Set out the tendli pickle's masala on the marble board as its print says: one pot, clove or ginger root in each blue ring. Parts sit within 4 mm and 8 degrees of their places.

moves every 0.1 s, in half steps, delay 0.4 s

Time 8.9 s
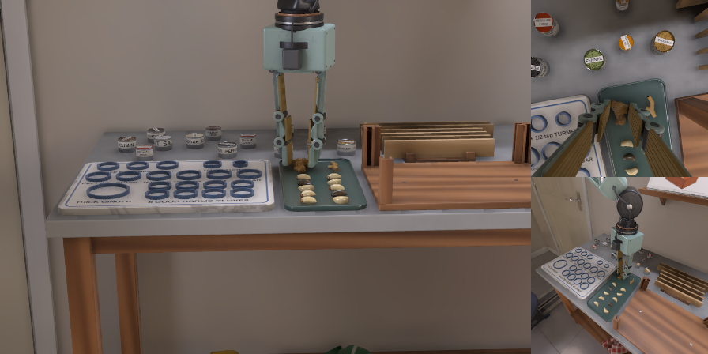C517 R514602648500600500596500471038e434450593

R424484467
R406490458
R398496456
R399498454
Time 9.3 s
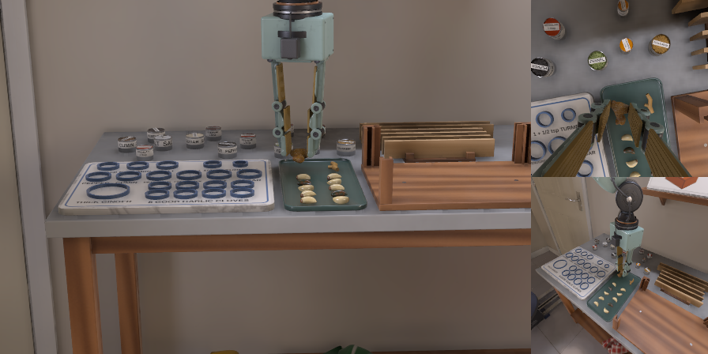C517 R511596646501600500596499471038e430441592

R397500454
R397500454
R396500456
R396500456
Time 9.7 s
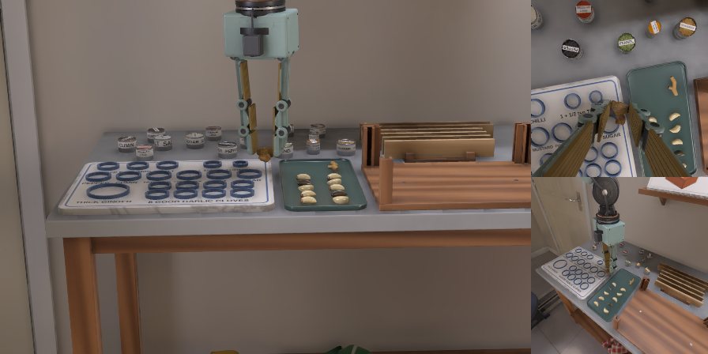C517 R495595639502600501596498471038e424428589

R399500454
R399500454
R399500454
R396502456498502506500
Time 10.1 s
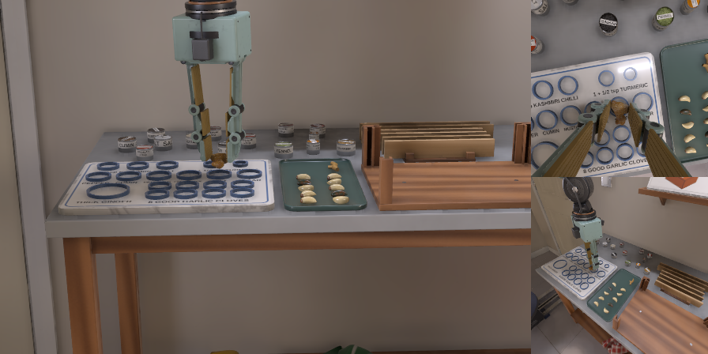C517 R471595628503600501596498471038e413413586

R398504456
R400506456
R418512463
R440518472
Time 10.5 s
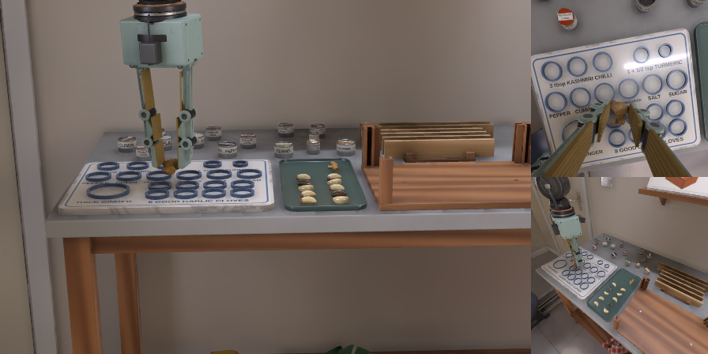C517 R450595619502600501596498471038e405404584

R467520486
R488514495
R500514500
R502516500
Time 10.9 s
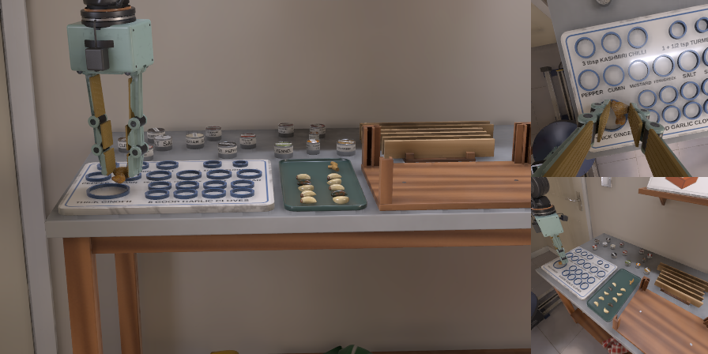C517 R432596610502600501595499470038e400400584

R500512500
hold
hold
R500500500500500500506
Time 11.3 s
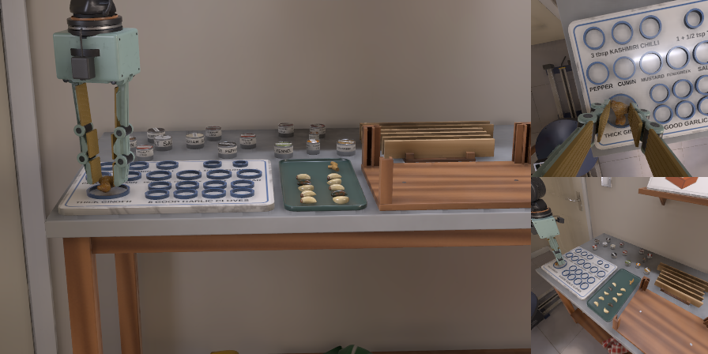C517 R429600609500600500595500470037e402403586

hold
hold
hold
R500490500
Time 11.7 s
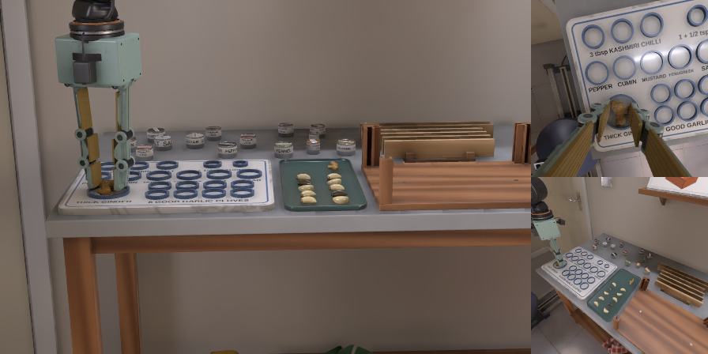C517 R429600609500600500595500470037e402403586

R500474500
R505462514
R516466537500502500500
R528480568502506500500
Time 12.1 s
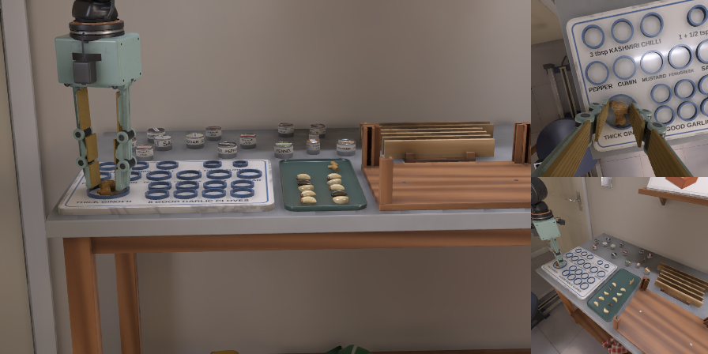C517 R429600609500600500595500470044e402403586

R538490593504508498500
R542496607504510498500
R543500611506510496500
R543500611508512496500
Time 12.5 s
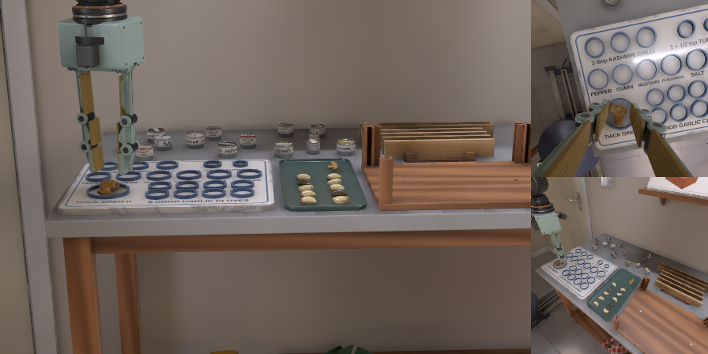C517 R432593616500600501595500468044e398400586

R543500611508512496500
R545500613508514496500
R545502613510514495500
R545500611510514495500
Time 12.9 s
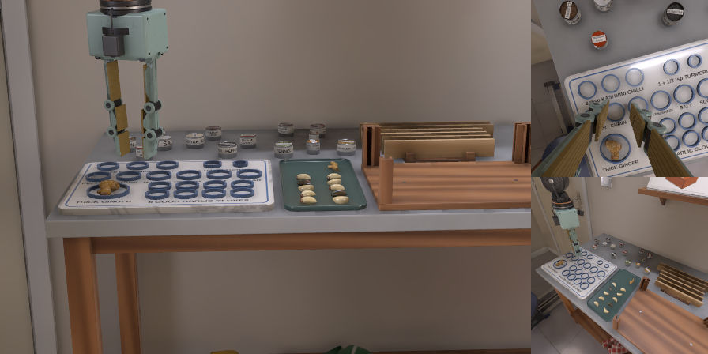C517 R440593638501600503592500461044e397406595

R543502611510514495500
R545500611510514493500
R543502611510512493500
R543500611510512495500
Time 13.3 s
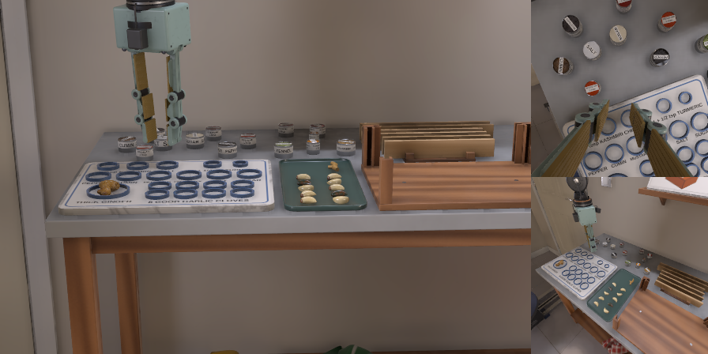C517 R449593661503600506588500452044e398414604

R545502611510512495500
R544502607508510494500
R540506603508510492500
R535512584
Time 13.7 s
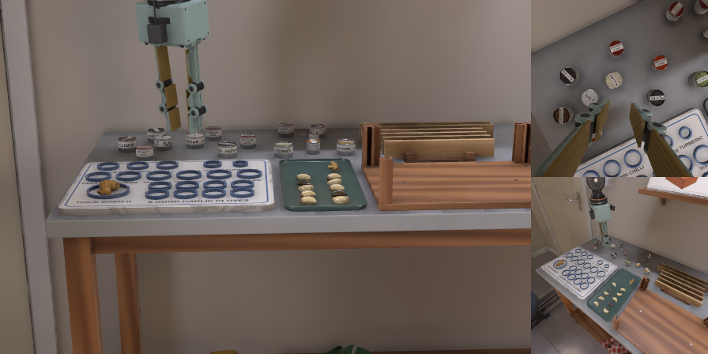C517 R457593681506599509584500445044e398422611

R526516560506504494500
R516514537506502496500
R505510516506502496500
hold
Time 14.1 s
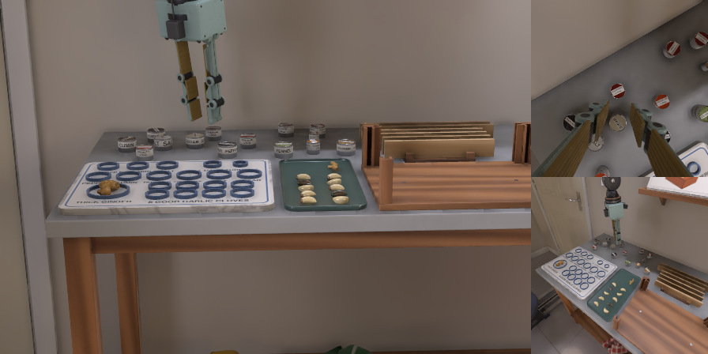C517 R466594704509599511579499439044e400438622

hold
hold
R504508498
R506514500
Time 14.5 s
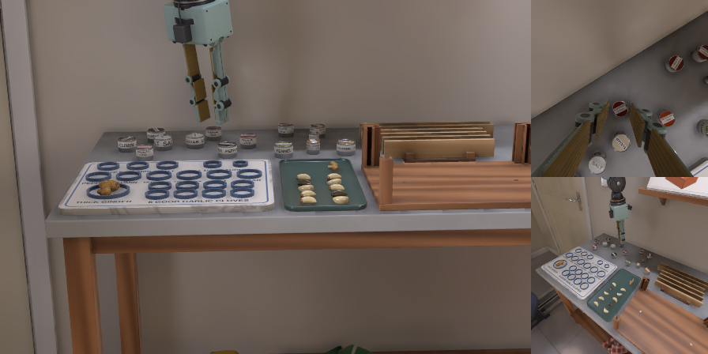C517 R468595709511599513578499438044e400442624

R504526500
R500532500
R500528500
R502520500
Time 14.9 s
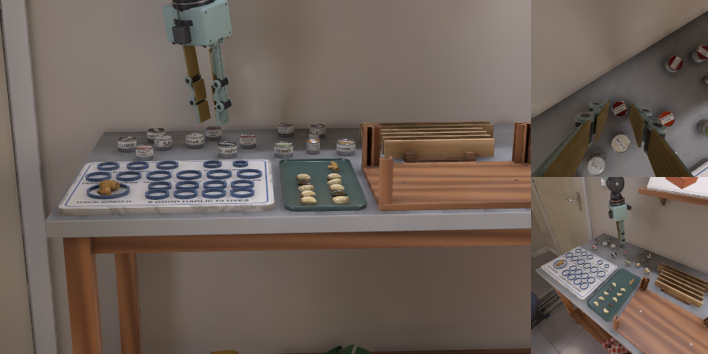C517 R468596709511598513578500438044e400441624

R500508500
hold
hold
hold
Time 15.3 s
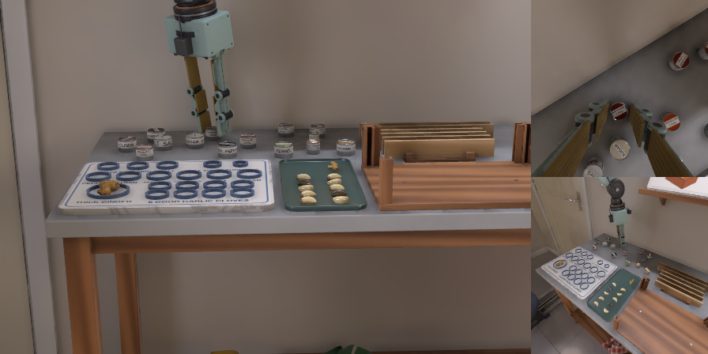C517 R469602709511598513578500438044e402446625

R500500500500500500487
hold
hold
hold
R500498500
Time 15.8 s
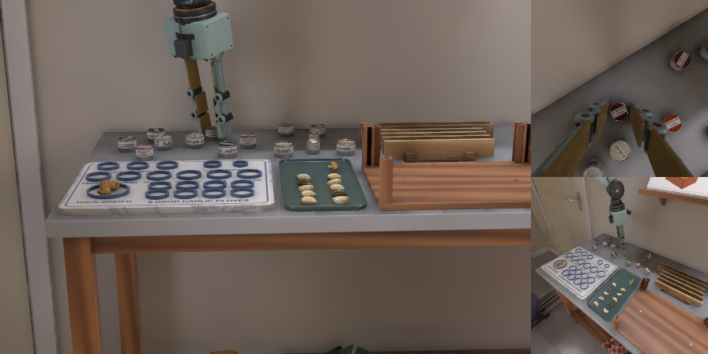C517 R469603709511598514578500438044e402446625

R500488500
R500474500
R500462500
R498460498
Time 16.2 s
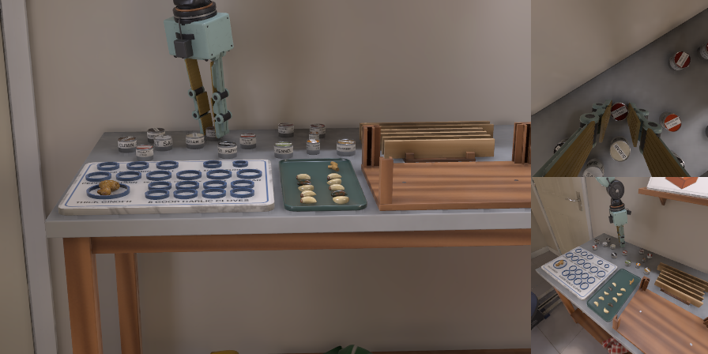C517 R469603709511598514578500438033e402446625

R485466481500508502500
R470474460500518502500
R454480437500530500500
R443490422498538500500
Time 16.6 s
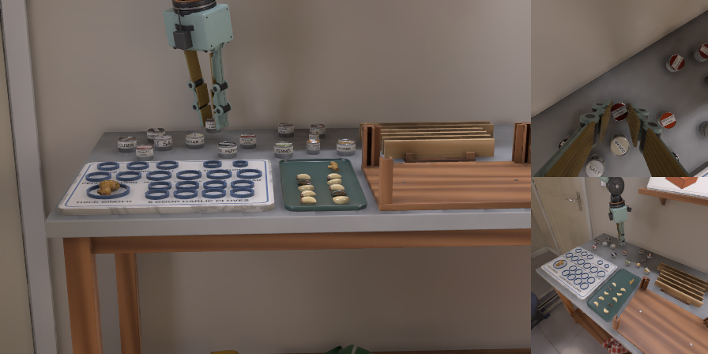C517 R468596709511598514578500438033e401441624

R435496414498546502500
R435500414498550502500
R435500414496554502500
R435500414496554504500
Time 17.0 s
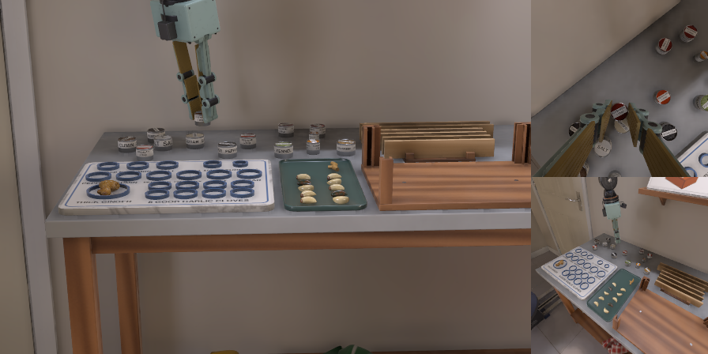C517 R462592699513598513568500426033e397432620

R437502412496556504500
R437500412496556504500
R435502414496554504500
R435500414496552502500
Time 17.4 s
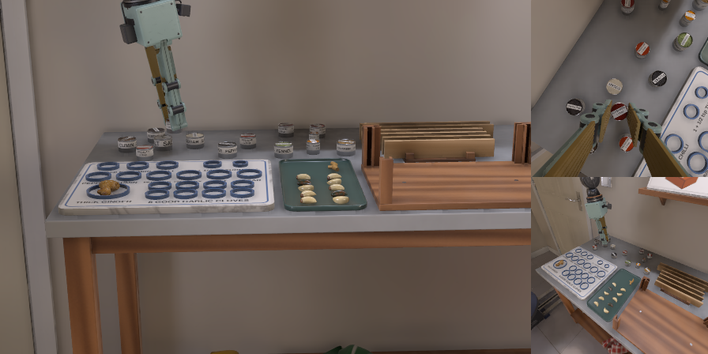C517 R448592682517598509537502407033e390419615

R437504412494548502500
R439506416494544504500
R450514431496534504500
R461520448496524504500
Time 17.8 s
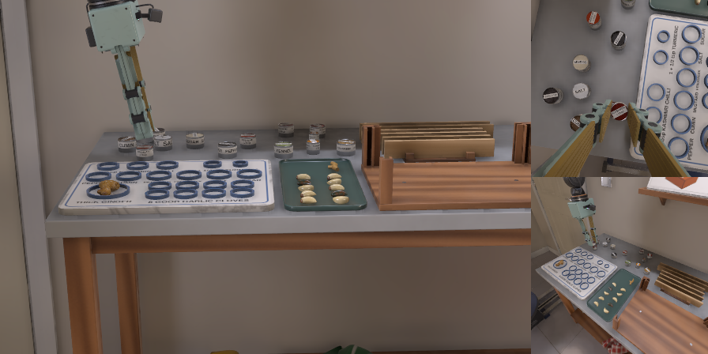C517 R434592662518598502495503400033e382408610

R480522471496514502500
R493520490
hold
R502504500
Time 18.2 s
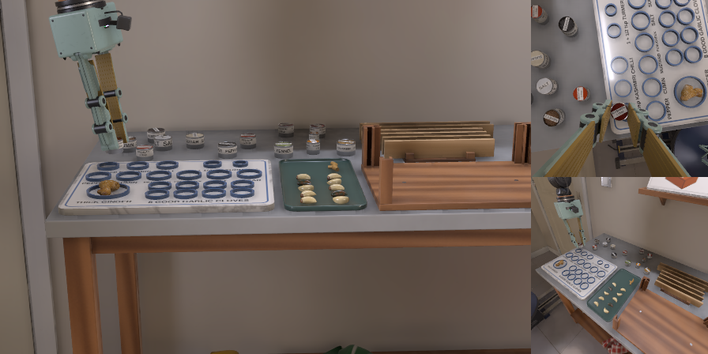C517 R423594647517598497471502404033e379404608

R502500500498500502500
hold
hold
R498502498
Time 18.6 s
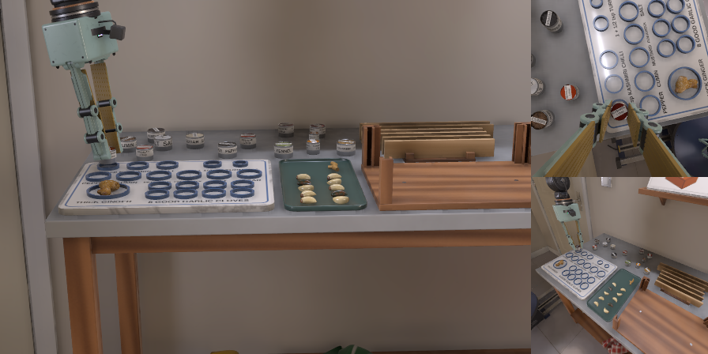C517 R422597646517598495468501405033e380406610

R498506498
R498514500
R500516500
R500512500
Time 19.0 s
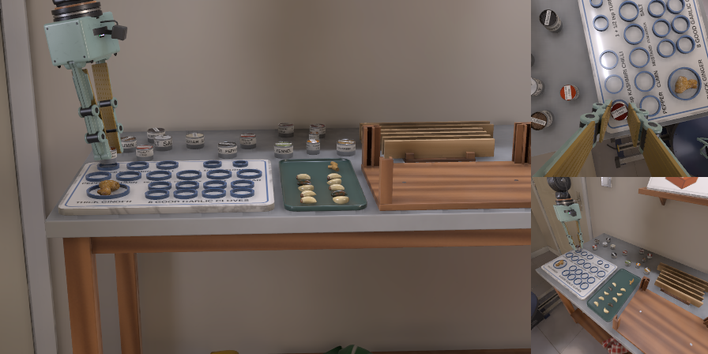C517 R422597646516599494468500405033e380407610

hold
hold
R500500500502500500513
hold
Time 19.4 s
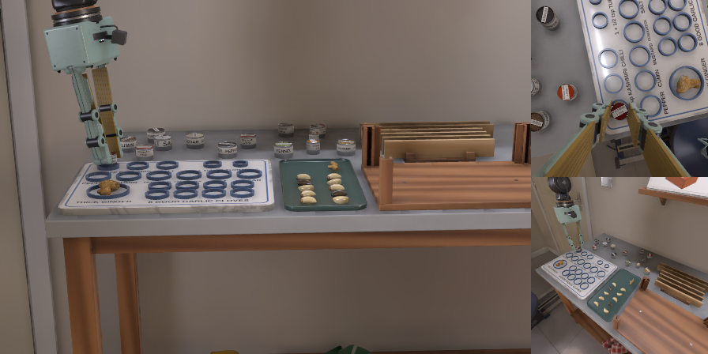C517 R422599646516599494468499405033e381408611

R500500500
hold
R500496500
R500480500
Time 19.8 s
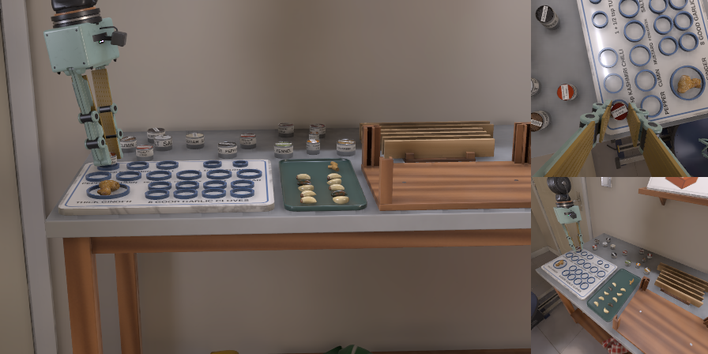C517 R422600646516599495468500405041e381408611

R502462504
R511458525500504502500
R523468549502510504500
R537486576502516508500
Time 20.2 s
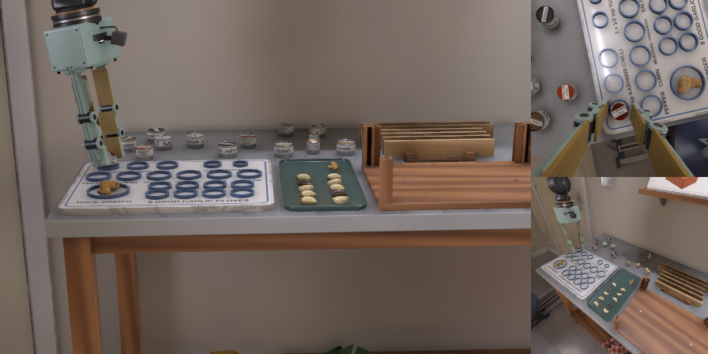C517 R422598646516599495468500405046e381407610

R546494593503522510500
R552498605505524510500
R552500605509526511500
R552502605511526511500
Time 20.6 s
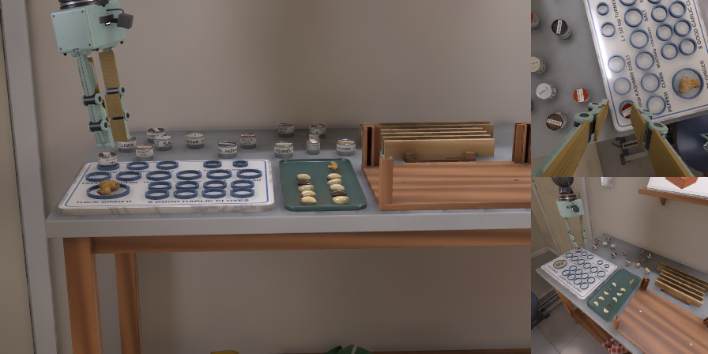C517 R426591654513599495462500407046e380406610

R550508599511524509500
R543514585510518505500
R532522562508512502500
R518524533508506500500
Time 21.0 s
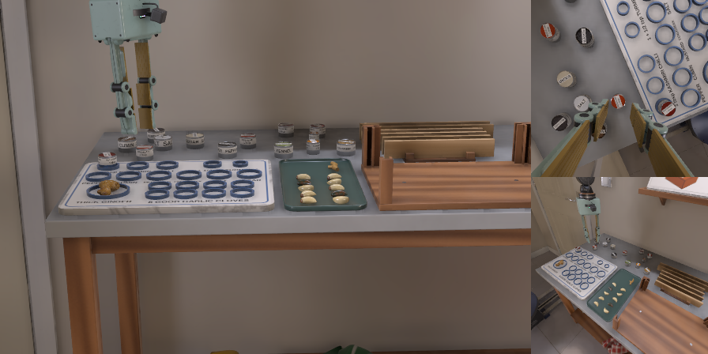C517 R435591674505600495448499415046e385415615

R507520512506502498500
R502510500
hold
hold
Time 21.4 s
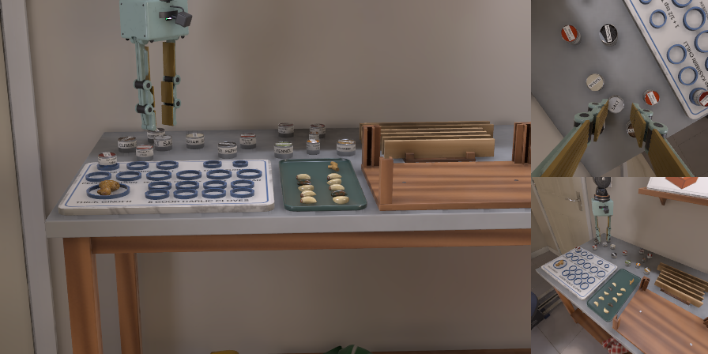C517 R442594689499600498438498421046e391428621

hold
R500520500
R502536500
R502542500
